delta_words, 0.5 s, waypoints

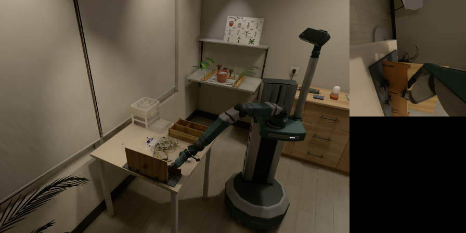R -32 1086 1193, -71 65 26, -43 -12 -89, 0, tips 15 38 124, 17 53 125, 6 43 73. Base. Camera 1151, 0 51 86, 100 0 0

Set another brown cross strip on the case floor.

R right 1 up 29 away 2 open 1t501511496i501489496m500500495 B500500500
